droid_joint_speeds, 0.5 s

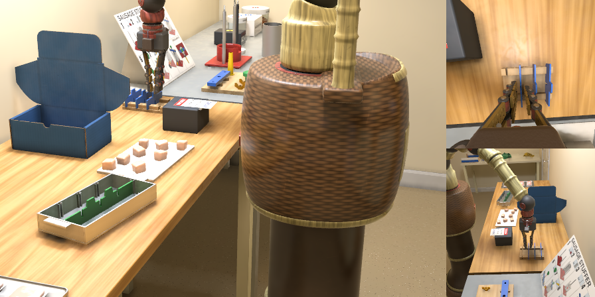R joints 46 54 24 57 0 45 -124, 540 -533 75, 0 0 -100, 98 -20 0, 16. Torso joints 409. Camera 51 1584 673, 11 -93 -35, -99 -13 1

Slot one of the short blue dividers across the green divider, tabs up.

[0.00, 0.02, 0.00, -0.01, 0.00, -0.01, 0.00, 0.88, 0.000]
